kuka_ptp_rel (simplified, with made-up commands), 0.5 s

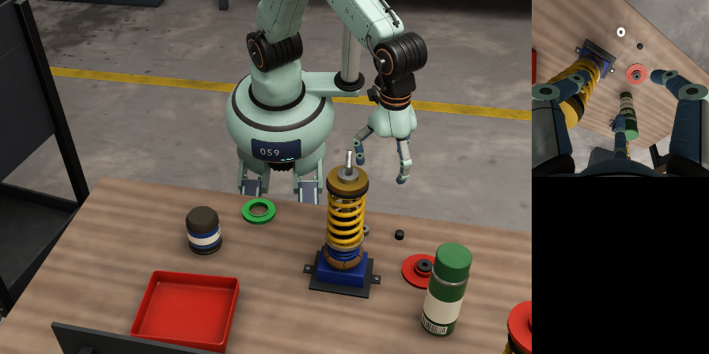R joints -34 17 86 -6 69 -48, 420 271 292, 0 0 -100, 11 99 0, 95, tips 0 -55 147, 48 28 146, -48 28 147. Torso joints 166. Base. Camera 1410 129 1097, -75 -9 -65, -8 100 -4

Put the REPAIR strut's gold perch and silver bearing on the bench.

PTP_REL {A1 9.20, A2 -0.44, A3 -8.20, A4 1.97, A5 7.74, A6 -6.53}
GRIP(95.5)
